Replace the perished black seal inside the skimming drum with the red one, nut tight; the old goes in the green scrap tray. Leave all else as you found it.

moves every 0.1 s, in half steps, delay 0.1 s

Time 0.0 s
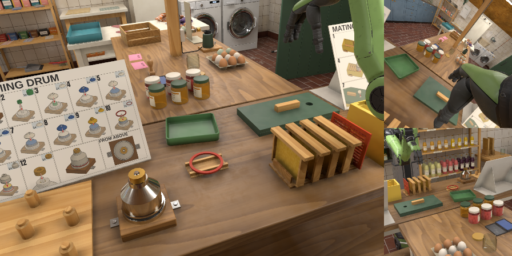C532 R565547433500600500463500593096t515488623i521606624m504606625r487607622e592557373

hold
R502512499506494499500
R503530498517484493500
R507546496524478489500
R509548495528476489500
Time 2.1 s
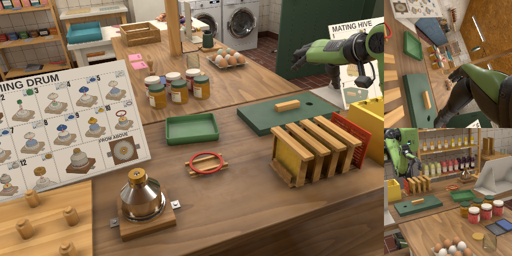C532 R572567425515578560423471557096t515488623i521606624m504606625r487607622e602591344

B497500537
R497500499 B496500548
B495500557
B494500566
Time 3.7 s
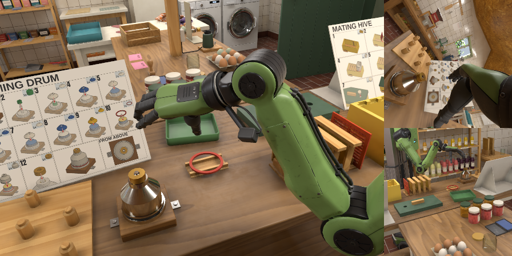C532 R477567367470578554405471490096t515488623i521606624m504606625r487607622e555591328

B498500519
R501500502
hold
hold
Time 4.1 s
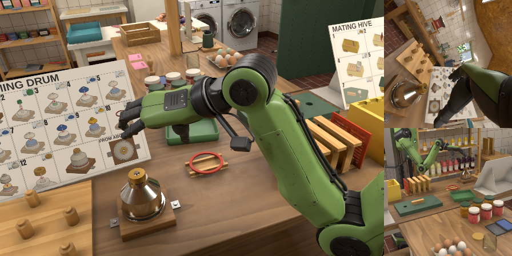C532 R475567364469578554405471488096t515488623i521606624m504606625r487607622e554591327

R500500500
hold
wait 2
Ri499500500m500491500r500498500
Ri497500500m500470494r500475500
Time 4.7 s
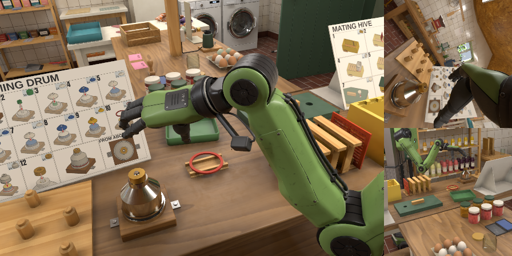C532 R475567364469578554405471488096t515488623i521606624m504606625r487607622e554591327

Ri495500500m501448474r501445484
Rm502451454r502442458
Ri497500500m502473459r502465447
Rr501491467
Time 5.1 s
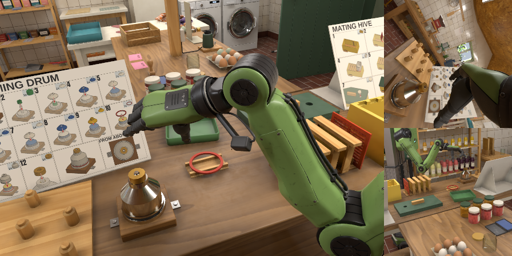C532 R475567365469578554405471488073t515488623i516604624m505547588r489543591e554591327

Rm500499493r501499486
Rr501500496
R497502499497500499500t500505501i500491501
R487508501487504493500t500512501i500484501r500500499
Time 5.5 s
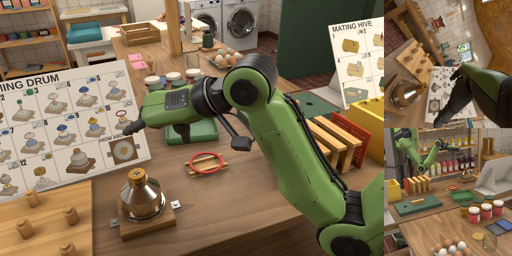C532 R475567364469578554405471488071t515488623i515604624m506544575r490540567e554591327

R478512501477508488500t500513501i500485501
R473516501471512484500t500513500i500487500
R473516501471514484500t500512500i500487500
R476516502472516486500t500512500i500490500
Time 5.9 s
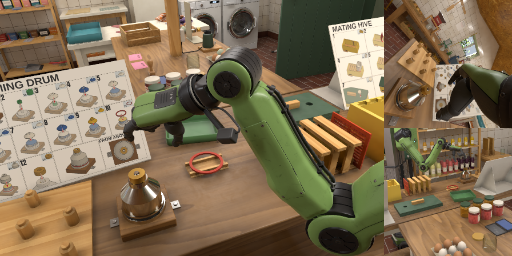C532 R471570364479588542402478498045t515504624i515584625m506544575r490540566e546586330

R476516502473516488500t500511500i500495500
R476518502472518491500t500505500i500494500m500500499r500500499
R476518502472520491500t501518497i502480496m501500497r500500497
R479522503473522492500t500499500i500499500m501500500r499500500
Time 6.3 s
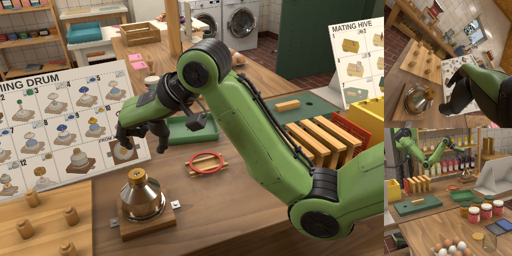C532 R467574364491596525402487514028t515516624i515574625m506544574r490540566e541581332

R480524502475522493500t499498501i499507501m500500501r500500501
R480532502476524495500
R482538501477524497500t500499500
R485542502483520498500
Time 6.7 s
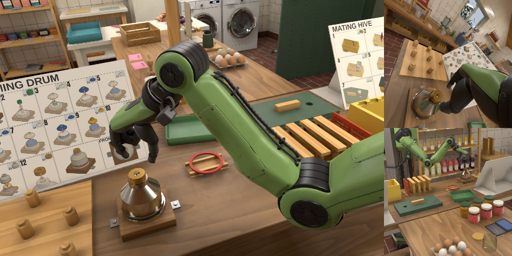C532 R463580364499600508405497531027t515517625i515576626m506544574r490540566e539578334

R490542503488514500500
R497538502493508499500
R500528500
hold
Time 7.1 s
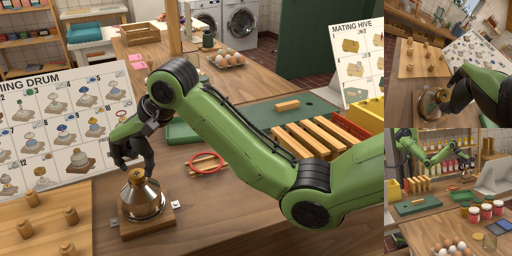C532 R461588364500600500408500540027t515518624i515576626m506544574r490540566e540580333

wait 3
R500500500
hold
hold
R521500500500502500500
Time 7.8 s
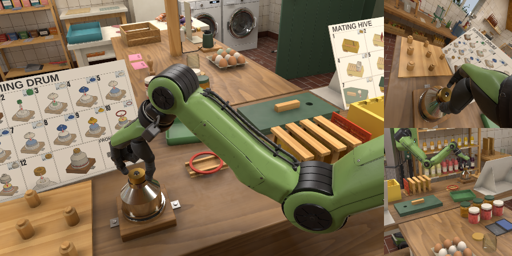C532 R461589364500600500408500540027t515518624i515576626m506544574r490540566e540580333

R536500495500504500500
R528500480500498500500
R504500466500490500500i500495499
R481500467499486498500i501489499
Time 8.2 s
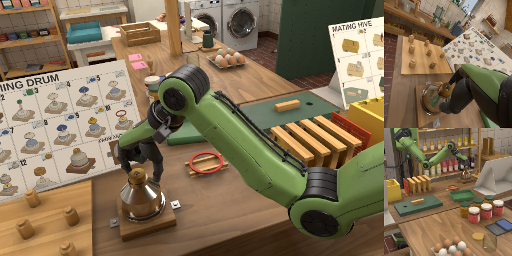C532 R464589360499600500407499537032t515518624i513586625m506544574r490540566e543583331

R467500477499488498500i502485499
R457498508500498500500i502487499
R458498540500508500500i501497500
R478500554500514500500i500502501
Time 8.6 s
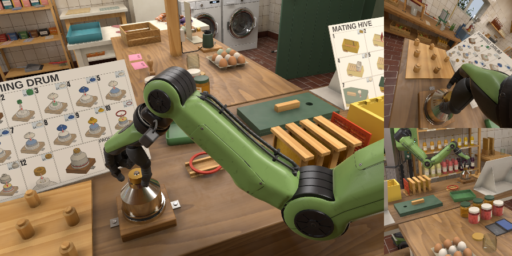C532 R458588362500600500407500536026t516517624i516572624m506544574r490540566e538578332

R500500548501514502500i499504501
R522500538501514502500t494508500
R535502522501510502500t493513499
R542504490500502500500t495513499
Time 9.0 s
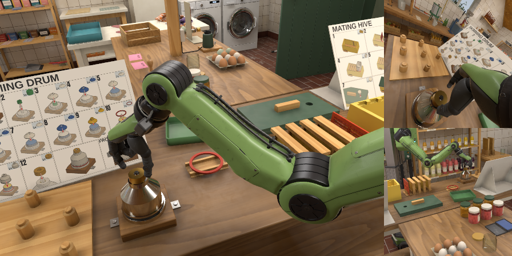C532 R461588369500600500411500545029t515516625i515576625m506544574r490540566e540578336

R541500459500492500500t499504500
R521498444500486500500t501499500
R499498450500484500500
R476500461499484498500t501498500i503490500
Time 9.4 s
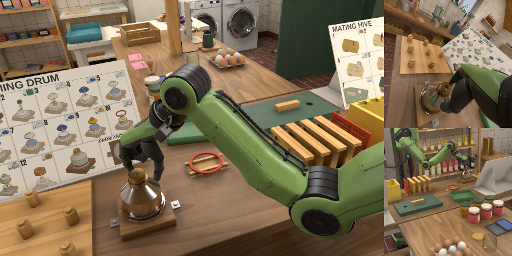C532 R465588361499600500407499537031t514519624i513586625m506544574r490540566e543583331

R463500475499488498500i504486500
R458500507500498500500i502488499
R461498540500508500500i500498500
R478500554500514500500i499502500
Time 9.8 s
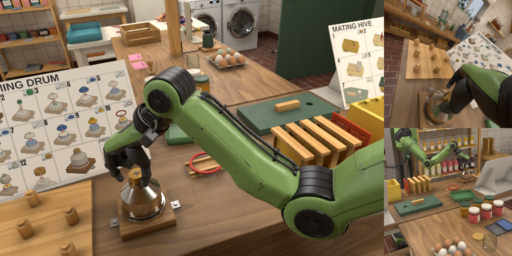C532 R458588362500600500407500536027t515517624i516573625m506544574r490540566e538578332

R500500548500514500500
R522500538501514502500t494508500
R531502526501512502500t493513499i500501500
R524502514t495513499
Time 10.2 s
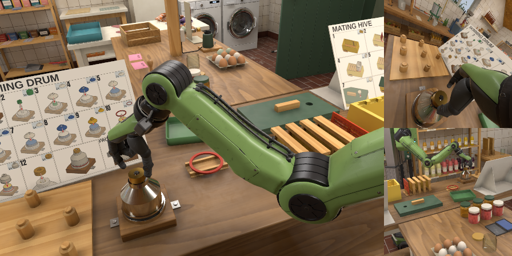C532 R461589370500600500411500546027t514518624i515576625m506544574r490540566e540578336

Rt499504499
Rt501499500
hold
R503502494500498500500
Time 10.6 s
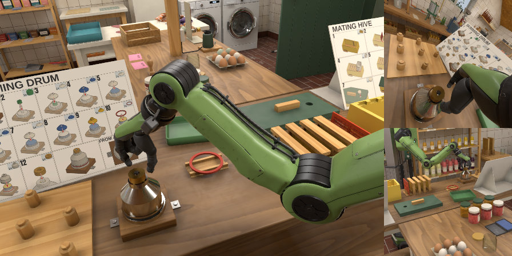C532 R462588370500600500411500546026t514519624i515576625m506544574r490540566e541579337

R510502460500488500500t501499500
R518500426500478500500
R520498429500480500500
R520498454499488498500
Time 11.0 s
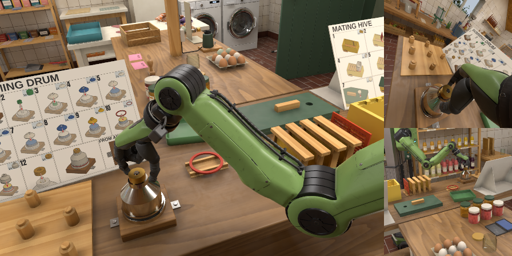C532 R464588359499600500407499536031t515518624i515584625m506544574r490540566e542583330

R525500479499496498500i501491500
R529500495499502498500i500490500
R529500511500508500500i500489499
R527500524500512500500i499490499
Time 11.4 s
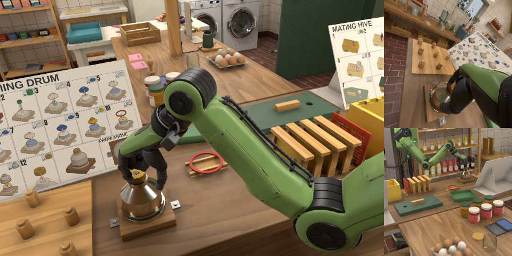C532 R469588356499600500406499535028t515518624i518577626m506544574r490540566e545585328

R523500537500514500500
R514500545499516498500i497501500
R500504541499514498500i497506501
R485502531i497508501
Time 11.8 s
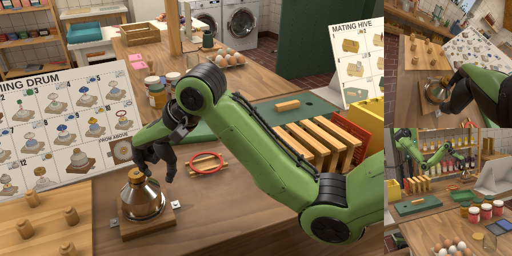C532 R472588364500600500411500545022t515518624i515567624m506544574r490540566e547585333

R474500519i498509501
R467500507500498500500i498511501
R466502489500492500500i499512501
R469502474500488500500i499510501
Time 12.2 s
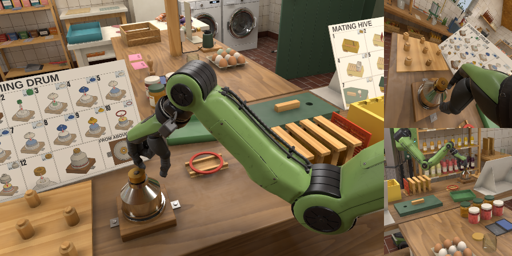C532 R467588366500600500410500544028t515518624i513578625m506544574r490540566e544582334

R478500462500486500500
R489498460500486500500i502497500
R504498466500490500500i502493500
R515500478500494500500i502491500
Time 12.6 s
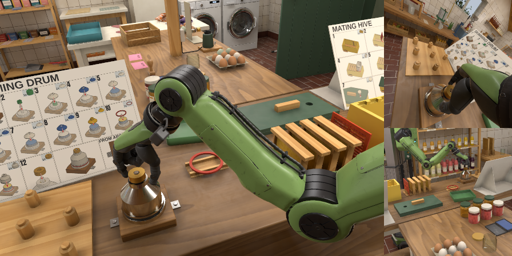C532 R464588358500600500406500535031t515518624i514584626m506544574r490540566e542583330

R523500487i501491500
R528500496500502500500i501490499
R530500508500508500500i500489499
R529500523500512500500i499489499
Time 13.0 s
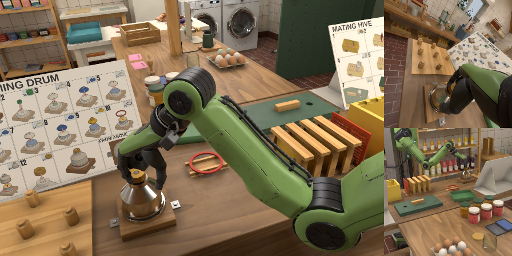C532 R469588356499600500407499536028t515518624i518578625m506544574r490540566e545585328

R523500537499514498500i499492499
R514500545500514500500i498499500
R500502541500512500500i497505501
R488502532500510500500i497508501
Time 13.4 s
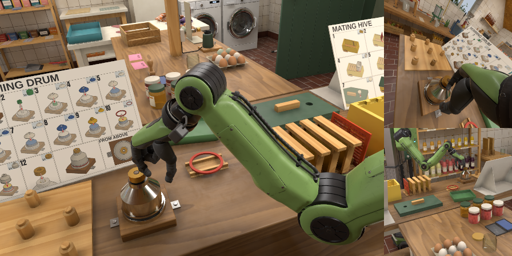C532 R472588363499600500410499544022t515518624i516566624m506544574r490540566e547585333

R475502521500504500500i497510501
R467502507500496500500i498512501
R465502490500492500500i498513501
R469502474499488498500i499510501
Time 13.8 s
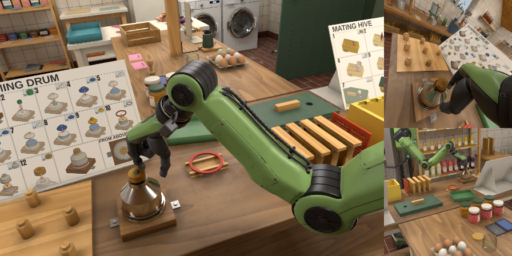C532 R467588366499600500410499543028t515518624i513579625m506544574r490540566e544583334

R478500462500486500500
R489498460500486500500i501497500
R505498468500490500500i502493500
R515498478500494500500i502492500
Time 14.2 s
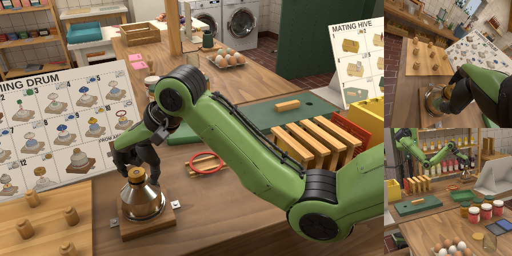C532 R464588358500600500406500535031t515518624i514584625m506544574r490540566e542582330

R523500487i502491500
R528500496500502500500i501489500
R530500508500508500500i500488499
R529500523499512498500i499488499
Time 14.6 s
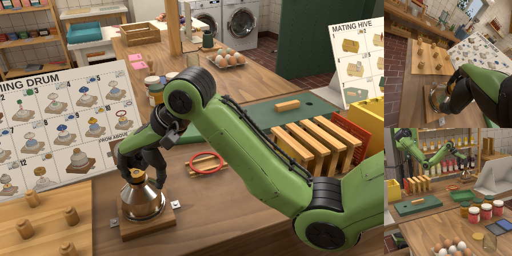C532 R468588356499600500407499536028t515518624i518578626m506544574r490540566e545585328

R523500537499514498500
R514500545500516500500i497499500
R500502541500514500500i497505501
R486502533i498508501
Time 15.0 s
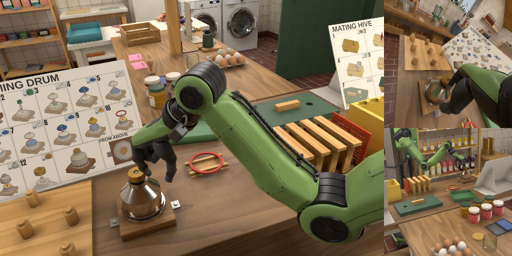C532 R472587363500600500410500544022t515518624i516566624m506544574r490540566e547585333

R474500519i498510501
R468500504500496500500i499510501
R466502489500492500500i499511501
R471502477500488500500i500509500
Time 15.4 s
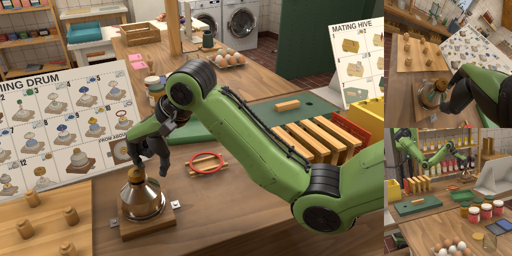C532 R467587365500600500410500543028t515518624i513578625m506544574r490540566e544582334

R482500476i501503500
R493498483i502497500
Ri502494500
Ri502492500
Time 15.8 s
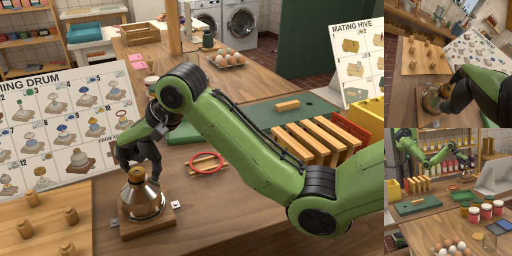C532 R465588363500600500408500540032t515518624i514585625m506544574r490540566e542582332

R502500499i502490500
Ri502489500
R503498496i502488500
Ri502487500
R501498490500498500500i502485499
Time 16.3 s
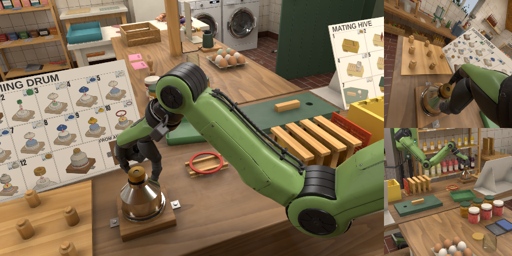C532 R465588363500600500408500540031t515518624i515583626m506544574r490540566e542582332

R501498477500494500500i502484499
R504498466500490500500i502483498
R514498467499490498500i502482498
R524498477i501482498
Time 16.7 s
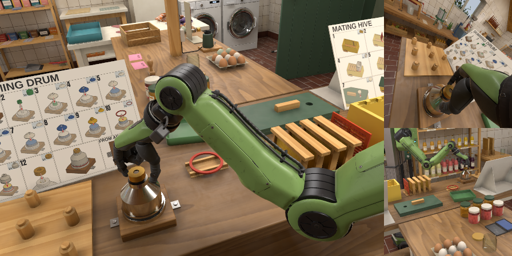C532 R464588359499600500407499536029t515518624i516580626m506544574r490540566e542583329

R529500490500500500500i500485498
R529500507500506500500
R525500516500510500500i499506501
R517500522500512500500i499511501
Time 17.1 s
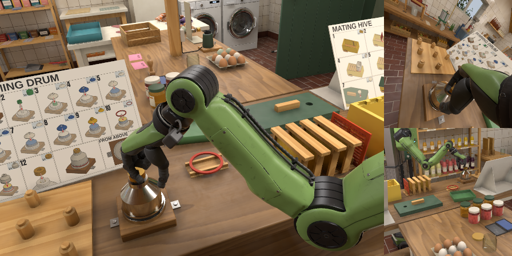C532 R470587358500600500407500537021t515518624i517564624m506544574r490540566e545585330

R512500530500512500500i498513501
R503500537500512500500i498514501
R491502537499510498500i497515502
R479504528i498516502
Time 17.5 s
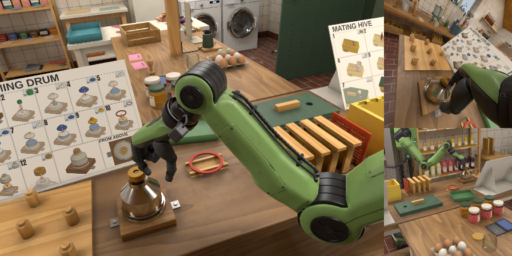C532 R472587364500600500411500545024t515518624i515570624m506544574r490540566e546584334

R467504511500500500500i498515501
R465502495500494500500
R473498481500490500500i500501500
R484498472500488500500i501495500
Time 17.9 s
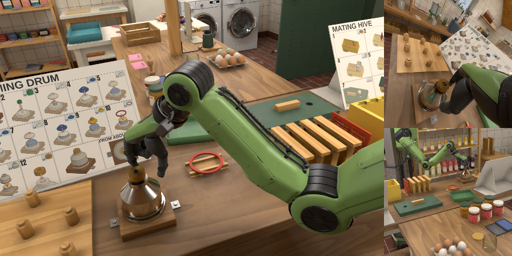C532 R466587364500600500410500543031t515518624i513585625m506544574r490540566e543582333

R491498468501488502500i502492500
R497498467500488500500i502489500
R510500469500492500500i502488500
R521500477i502487499
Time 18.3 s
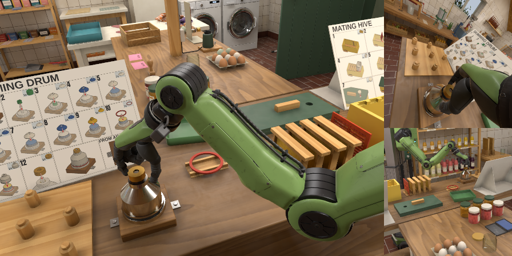C532 R464587359500600500407500536031t515518624i514584626m506544574r490540566e542582330

R528500489i501486499
R530500504500504500500i500487499
R529500518500508500500i499491499
R524500530499512498500
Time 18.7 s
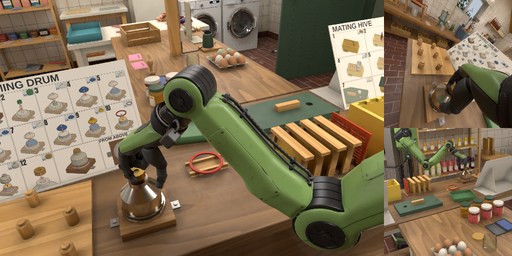C532 R469587356499600500407499536024t515518624i517569625m506544574r490540566e545585329

R516500537499514498500i498502500
R505502538500514500500i498506501
R494502533500510500500i498510501
R482502524500506500500i498511501
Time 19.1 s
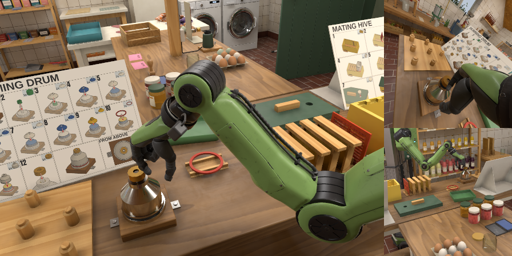C532 R472587363500600500410500544021t515518624i516565624m506544574r490540566e546584334

R470502512500500500500i499513501
R466502496500494500500i499513501
R469502481500490500500i500511501
R477500467500486500500i501505501
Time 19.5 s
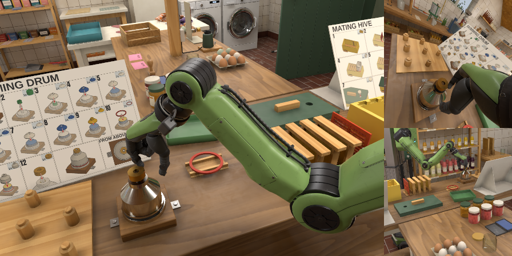C532 R467587365500600500410500543029t515518624i513580625m506544574r490540566e543582334

R487498461500486500500
R498498464500488500500i502495501
R511500471500492500500i502492500
R520500482i501492500
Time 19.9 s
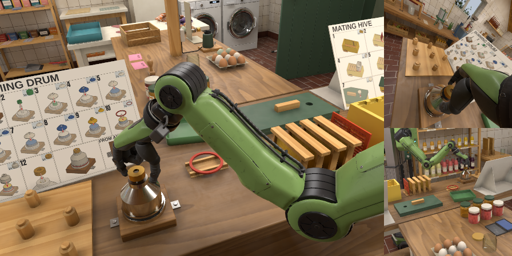C532 R465587359500600500407500535032t515518624i515585626m506544574r490540566e542582330

R526500490i501491500
R529500502500504500500i500490499
R529500516499510498500i499489499
R524500530499514498500i499491499
